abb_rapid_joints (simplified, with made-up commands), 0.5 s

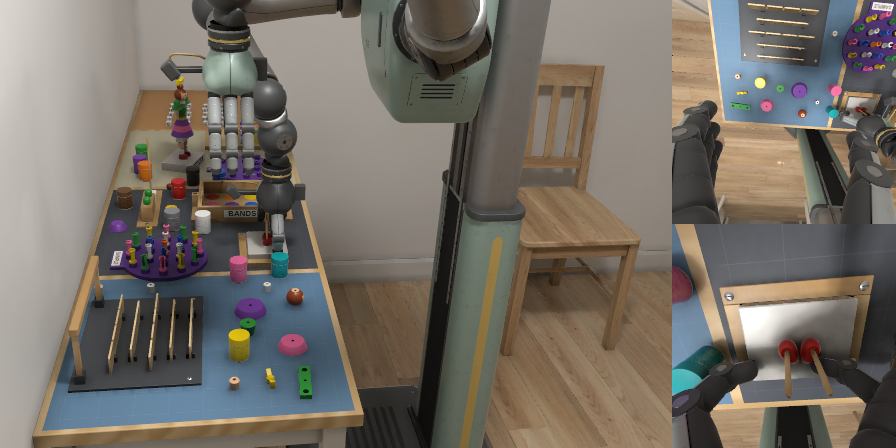R joints 84 4 -118 115 -66 -17 -71, 312 6 24, 0 0 -100, 0 -100 0, 48, tips 0 -33 129, 23 102 129, 0 32 131, -23 103 129. L joints 149 51 -132 131 -74 30 -109, 403 271 338, 0 0 -100, 0 -100 0, 126, tips 0 76 145, 23 -74 147, 0 -74 147, -23 -74 147. Torso joints 784. Base. Camera 421 1310 723, -16 -88 -44, -99 15 5
T_ROB_R: MoveAbsJ [84.4,3.5,-117.9,114.7,-66.2,-16.9,-71.2], v10, fine, tool0;
T_ROB_R: g_MoveTo 48.0;
T_ROB_R: Set_thumb [0.0,-33.5,129.4];
T_ROB_R: Set_index [23.0,102.1,129.2];
T_ROB_R: Set_middle [0.0,32.2,130.8];
T_ROB_R: Set_ring [-23.0,102.9,128.8];
T_ROB_L: MoveAbsJ [148.6,50.9,-131.6,130.7,-74.0,30.3,-109.0], v10, fine, tool0;
T_ROB_L: g_MoveTo 126.1;
T_ROB_L: Set_thumb [0.0,75.7,144.9];
T_ROB_L: Set_index [23.0,-74.0,146.5];
T_ROB_L: Set_middle [0.0,-74.1,146.5];
T_ROB_L: Set_ring [-23.0,-74.1,146.5];
Set_torso [783.8];
Set_base [0.0,0.0,0.0];

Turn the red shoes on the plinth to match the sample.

T_ROB_R: MoveAbsJ [85.0,6.9,-118.8,115.9,-65.2,-17.2,-73.7], v50, fine, tool0;
T_ROB_R: g_MoveTo 47.9;
T_ROB_R: Set_thumb [0.0,-34.0,129.6];
T_ROB_R: Set_index [23.0,102.2,129.1];
T_ROB_R: Set_middle [0.0,32.3,130.8];
T_ROB_R: Set_ring [-23.0,103.0,128.7];
T_ROB_L: MoveAbsJ [148.6,51.0,-131.7,130.7,-74.0,30.3,-109.0], v10, fine, tool0;
Set_base [0.1,0.1,0.0];
